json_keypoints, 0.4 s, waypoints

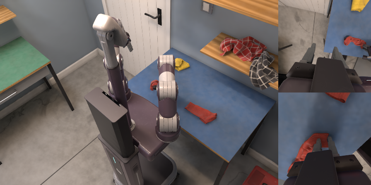R 358 44 775, 13 -7 -99, -76 -64 -5, 25. L 359 437 1039, 26 -1 -96, 0 -100 1, 60. Base. Camera -427 -601 2066, 41 51 -76, 71 -70 -9
{"right": {"points": [342.7, 52.2, 893.8, 375.4, 58.0, 776.4, 341.0, 29.1, 774.0]}, "left": {"points": [327.6, 437.7, 1154.9, 359.2, 397.2, 1039.3, 359.5, 476.9, 1038.9]}, "base": [0.0, 0.0, 0.000]}

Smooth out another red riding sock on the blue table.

{"right": {"points": [349.0, 57.3, 892.5, 376.0, 57.7, 774.7, 354.8, 39.9, 773.1]}, "left": {"points": [327.5, 437.2, 1155.2, 359.2, 396.8, 1039.6, 359.4, 476.5, 1039.3]}}
